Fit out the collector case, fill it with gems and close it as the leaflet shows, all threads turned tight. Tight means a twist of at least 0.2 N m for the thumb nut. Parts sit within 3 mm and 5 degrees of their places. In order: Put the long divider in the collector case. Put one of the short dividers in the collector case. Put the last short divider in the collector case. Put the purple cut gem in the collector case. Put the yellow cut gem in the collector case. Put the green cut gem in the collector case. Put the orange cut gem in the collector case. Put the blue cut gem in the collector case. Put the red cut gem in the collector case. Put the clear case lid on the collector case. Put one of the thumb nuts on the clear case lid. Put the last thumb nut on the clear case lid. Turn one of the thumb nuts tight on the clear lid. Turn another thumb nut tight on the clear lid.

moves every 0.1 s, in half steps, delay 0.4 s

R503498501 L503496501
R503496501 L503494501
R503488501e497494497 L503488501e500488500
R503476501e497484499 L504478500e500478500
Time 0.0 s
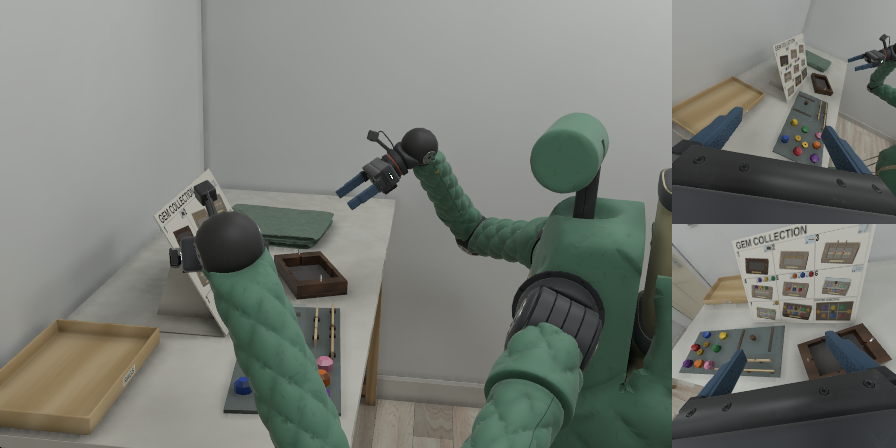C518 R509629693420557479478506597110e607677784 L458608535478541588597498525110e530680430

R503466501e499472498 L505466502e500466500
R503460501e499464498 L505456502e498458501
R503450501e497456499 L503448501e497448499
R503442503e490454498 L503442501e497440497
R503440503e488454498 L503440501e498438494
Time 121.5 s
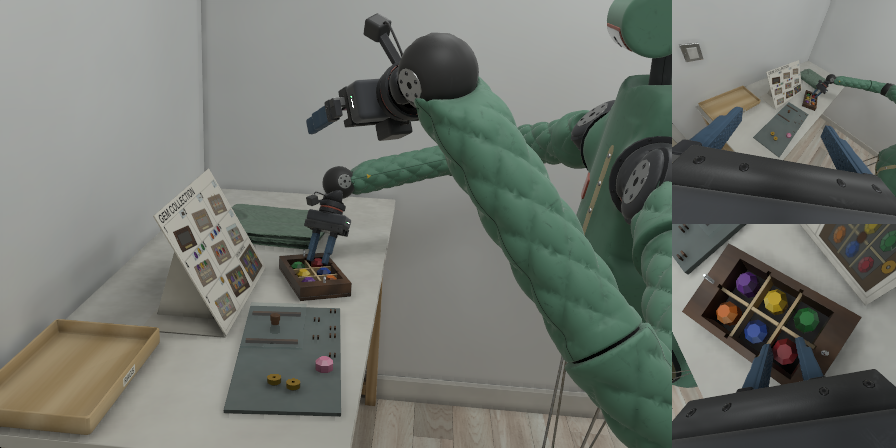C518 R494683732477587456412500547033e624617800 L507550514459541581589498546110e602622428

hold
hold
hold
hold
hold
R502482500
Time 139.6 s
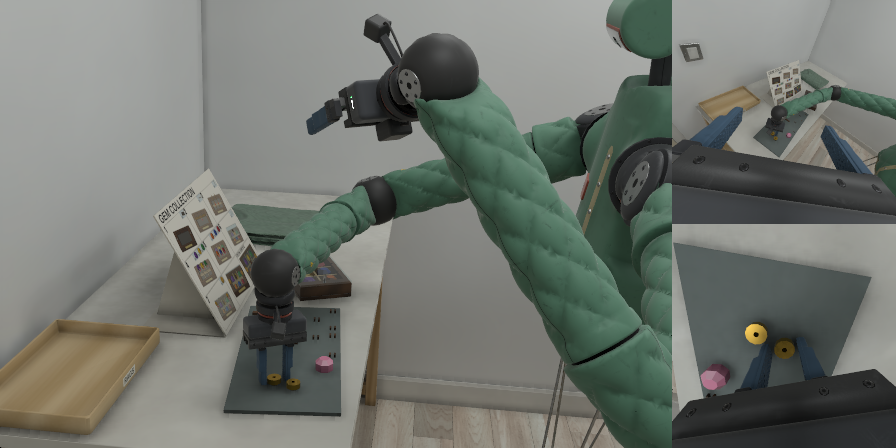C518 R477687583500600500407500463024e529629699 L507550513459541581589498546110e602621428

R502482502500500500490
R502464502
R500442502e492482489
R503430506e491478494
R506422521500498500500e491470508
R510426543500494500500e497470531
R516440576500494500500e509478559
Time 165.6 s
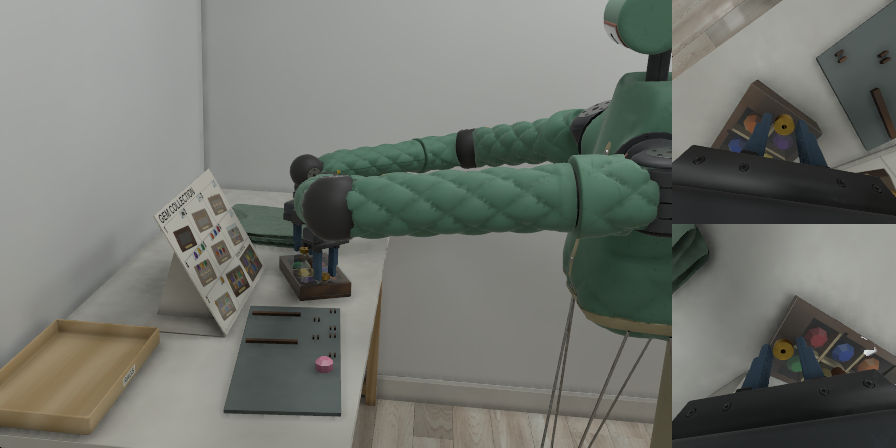C518 R485679741500600500589500454034e601615792 L499679695500600500431500427034e506596571

R502496500500386500500 L504498497500386500500
R502496500500386500500e487492496 L502498498500386500500
R502496498502384500500 L502496498500384502500
R502496498502382502500 L502496498502382502500
R501496496500384500500 L502496498502384500500
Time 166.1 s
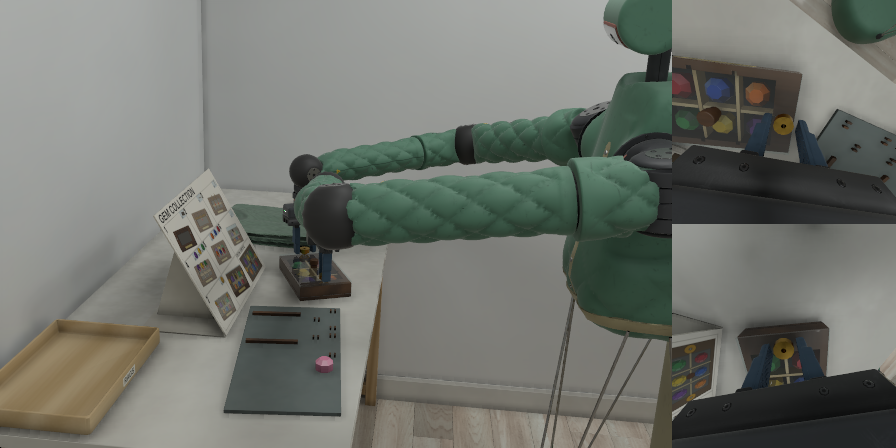C518 R485679741500600500581500558034e600612793 L499679695500600500538500407034e507600570

R502496498500384500500 L502498498502384500500
R502496498500384500500 L502496500500384500500
R502496500500384500500e487492496 L502496500500386500500
R502496498500384500500 L502498500500384500500
R502496498502386500500 L504498497500384502500
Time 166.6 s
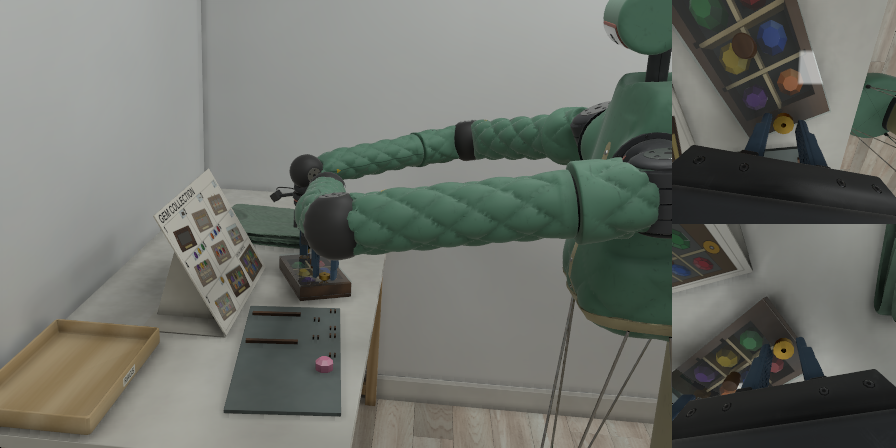C518 R485679741500600500501500600034e600610793 L499679695500600500597500476034e507604569

R502496498502386500500 L502496498500386502500e510536508
R502494498500386500500 L502496498500386500500
R502496498500386500500 L502498498502386500500
R502498498500384500500 L502498498500384500500
R502496498500382500500 L502498498500384500500
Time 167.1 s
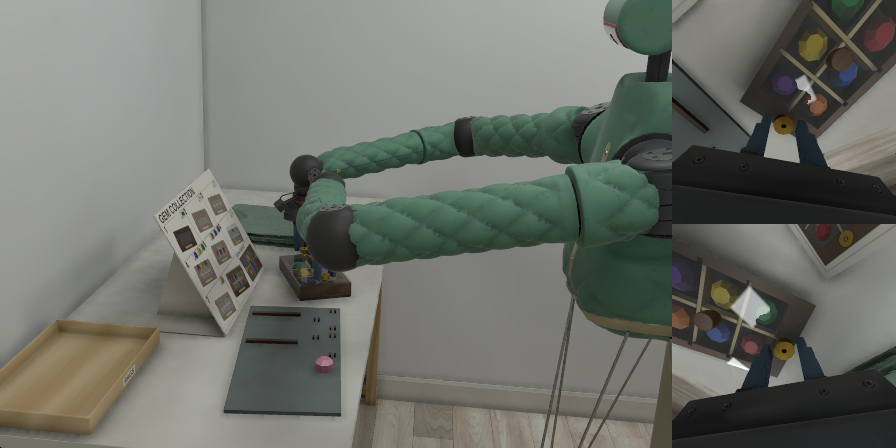C518 R485679741500600501414499551034e600607794 L499678695499600500569501572034e508609569

R502496498500384500500e485492495 L504498497500384500500
R502496498502386500500 L504496497500386502500
R502494498502382500500 L502498498500392502500
R504496497500386500500 L502496500500412500500
R502496500500396500500 L502498498500442500500
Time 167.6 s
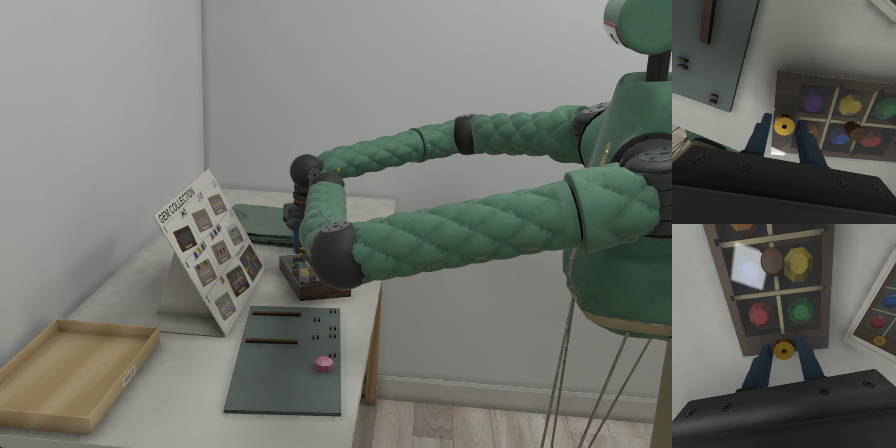C518 R485679741499600500418499443034e599605794 L499679695500600500464500593034e510618568

R502496498500414500500 L502498498500474500500
R502496498500442500500
R502496498500472500500
hold
hold
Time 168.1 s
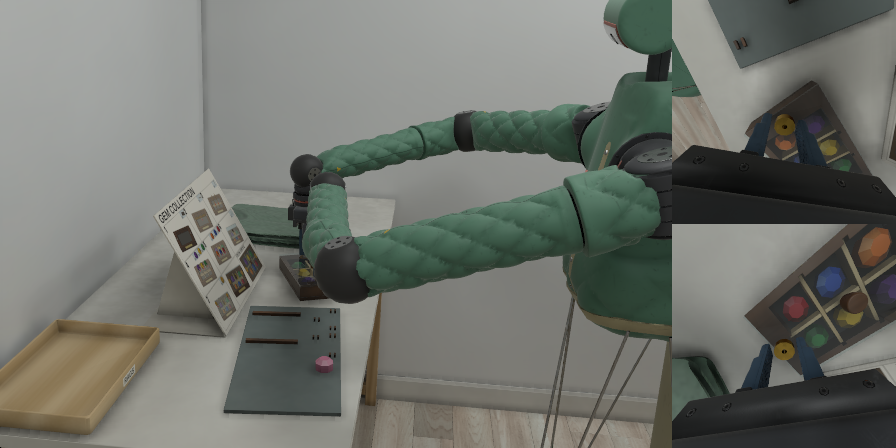C518 R485679741499600500500500400034e599603794 L499679695499600500414500551034e512624569

R502496498502500502483 L502496498500500500483
hold
R502496498500500500500
hold
hold
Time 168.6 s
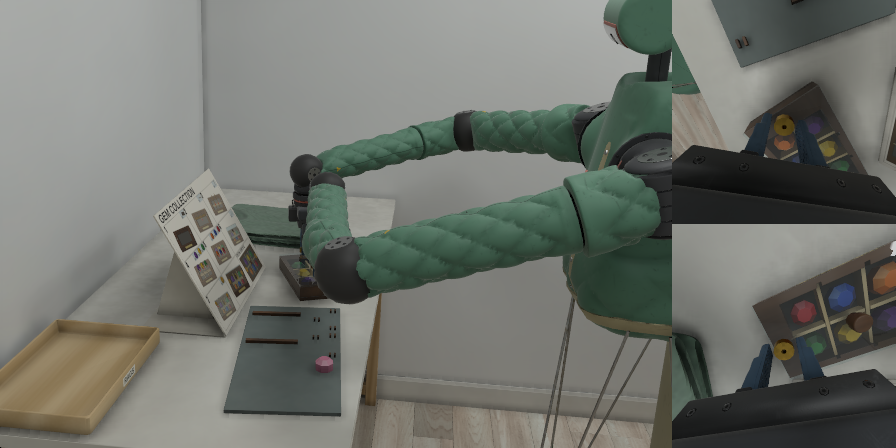C518 R485679741499600499512500401034e599603794 L499679695499600500414500551034e512624569

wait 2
L504496499500500502490
R502496498500500500490
hold
L502496498502500500500
hold
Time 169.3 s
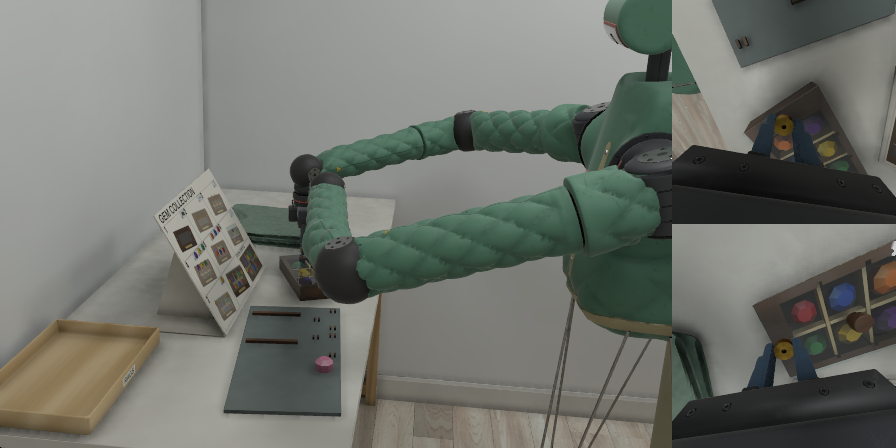C518 R485679741499600500512500401024e599603794 L499679695500600499414500551024e512624569

hold
R502496498500528500500
R502496498500560500500 L502496498500504500500
R502496498500588500500e486508492 L502496498500528500500
R502496498500604500500 L502496498500556500500
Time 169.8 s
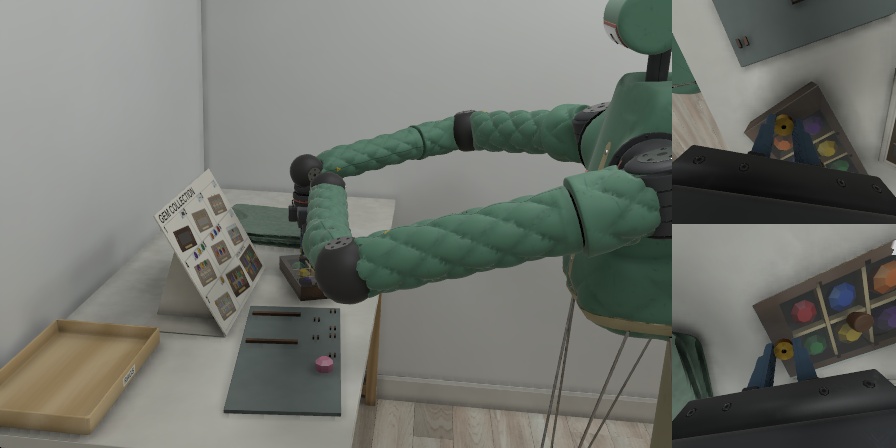C518 R485679741499600500512500401024e599603794 L499679695499600500414500551024e512624569

R502496498498612500500 L502496498500584500500
R502496498498618500500 L502496498500606500500
R502496498498614500500 L502496498500612500500
R502496498498616500500e491510494 L502496498500616500500
R502496498498616500500 L504496497498616498500
